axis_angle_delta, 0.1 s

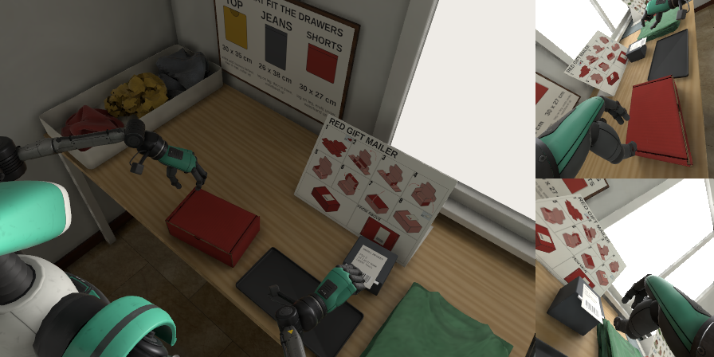R 495 -463 922, 60 -47 -64, 70 -7 71, 16, tips 15 25 125, 15 68 125, 6 43 74, -10 40 66, -21 39 60. L 526 70 955, 2 -3 -100, -49 87 -4, 40, tips 15 -19 124, 24 -74 125, 6 -75 125, -10 -40 66, -21 -39 60. Base. Camera -21 -493 1854, 57 31 -76, 49 -87 1

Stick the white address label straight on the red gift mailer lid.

right position: 0.0 -1.0 -0.1; rotation: -0.40 -0.53 -0.75 1.0; gripper: 1.6; thumb: -0.1 0.0 0.0; index: 0.0 0.0 0.0; middle: 0.0 0.0 0.0; ring: 0.0 0.0 0.0; little: 0.0 0.1 0.0
left position: 0.0 0.0 0.0; gripper: 4.0; thumb: 0.0 0.0 0.1; index: 0.0 -0.1 0.0; middle: 0.0 0.0 0.1; ring: 0.0 0.0 0.0; little: 0.0 0.1 -0.1
base: 0.0 0.0 0.0
